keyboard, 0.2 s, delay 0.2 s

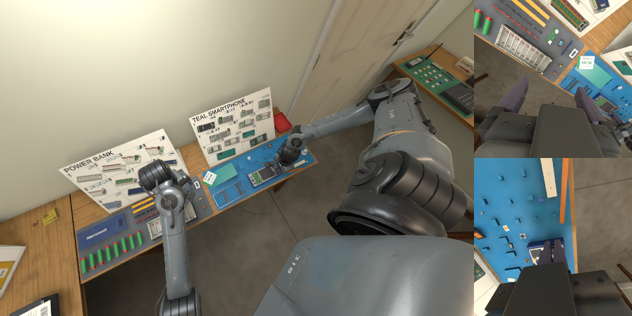R 222 864 318, 0 100 0, 46 0 -89, 8. L -219 660 151, 0 100 0, 62 0 79, 94. Base. Head -52 66. Camera 901, 0 91 41, 100 0 0

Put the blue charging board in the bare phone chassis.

R> z5
